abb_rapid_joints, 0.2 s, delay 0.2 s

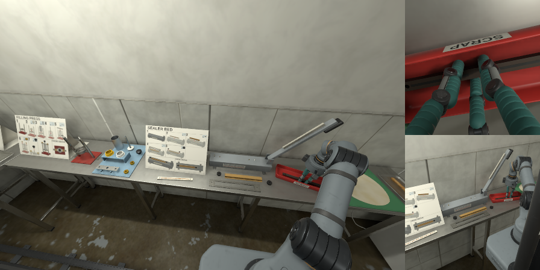R joints 49 -16 62 61 -15 62 -63, 590 -388 19, 7 -2 -100, -22 98 -3, 25. Torso joints 731. Camera 25 180 776, 77 10 -63, 13 -99 0
MoveAbsJ [48.9,-16.0,62.3,60.5,-15.4,62.4,-63.1], vmax, fine, tool0;
g_MoveTo 24.9;
Set_torso [730.7];

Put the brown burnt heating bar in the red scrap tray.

MoveAbsJ [48.9,-16.0,62.3,60.6,-15.4,62.3,-63.1], vmax, fine, tool0;
g_MoveTo 37.1;
